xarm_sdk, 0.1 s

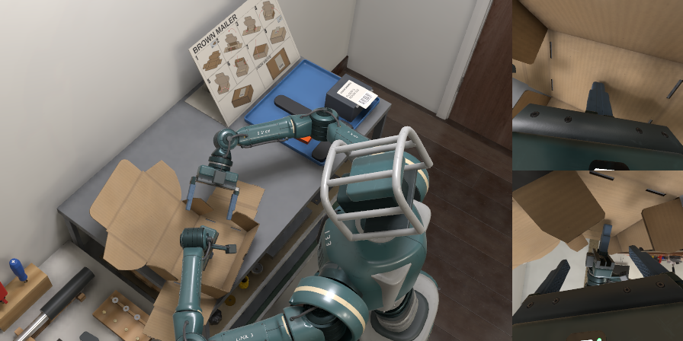R 485 18 113, -21 85 -49, -86 -40 -32, 109. L 443 98 26, 5 -34 -94, -10 93 -35, 0. Base. Camera -81 859 1666, 27 -53 -80, -88 -47 2
right.set_servo_cartesian([485.2, 17.9, 112.5, -146.9, 54.5, -37.4])
right.set_gripper_position(842)
left.set_servo_cartesian([443.3, 98.0, 25.7, -159.7, 0.5, -173.6])
left.set_gripper_position(0)
base.move(0.0, 0.0, 0.0)

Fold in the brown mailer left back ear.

right.set_servo_cartesian([497.9, 14.8, 105.6, -165.6, 70.5, -64.3])
right.set_gripper_position(849)
left.set_servo_cartesian([443.3, 98.0, 10.7, -159.6, 0.6, -173.6])
left.set_gripper_position(1)
base.move(-0.1, -0.1, 0.0)
